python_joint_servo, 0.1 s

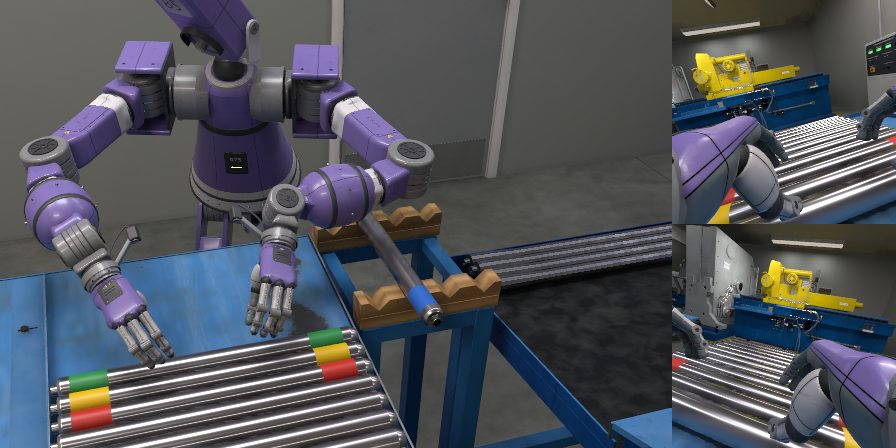R joints 105 29 -82 62 103 -27 4, 718 -42 1009, 14 54 -83, 89 30 34, 45, tips 14 19 124, 21 79 125, 4 80 125, -13 80 122. L joints 103 41 -83 103 21 -62 100, 662 103 1018, 46 -29 -84, -87 -32 -37, 48, tips 15 -16 124, 21 -79 125, 4 -80 125, -13 -80 121. Torso joints 431. Base. Camera 1742 232 1843, -86 0 -50, -1 100 2
right.servo_j([1.838, 0.511, -1.438, 1.083, 1.802, -0.472, 0.070])
right.gripper.move(0.045)
right.move_thumb(0.014, 0.019, 0.124)
right.move_index(0.021, 0.079, 0.125)
right.move_middle(0.004, 0.080, 0.125)
right.move_ring(-0.013, 0.080, 0.122)
left.servo_j([1.794, 0.723, -1.446, 1.790, 0.367, -1.077, 1.752])
left.gripper.move(0.048)
left.move_thumb(0.015, -0.016, 0.124)
left.move_index(0.021, -0.079, 0.125)
left.move_middle(0.004, -0.080, 0.125)
left.move_ring(-0.013, -0.080, 0.121)
torso.move(0.431)
base.move(0.000, 0.000, 0.000)

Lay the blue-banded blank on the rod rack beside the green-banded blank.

right.servo_j([1.846, 0.550, -1.342, 1.105, 1.886, -0.596, -0.071])
right.gripper.move(0.050)
right.move_thumb(0.015, 0.014, 0.124)
right.move_index(0.021, 0.079, 0.126)
left.servo_j([1.799, 0.682, -1.417, 1.924, 0.284, -1.314, 1.852])
left.gripper.move(0.050)
left.move_thumb(0.015, -0.015, 0.124)
left.move_index(0.021, -0.080, 0.125)
left.move_middle(0.004, -0.079, 0.125)
left.move_ring(-0.013, -0.079, 0.121)
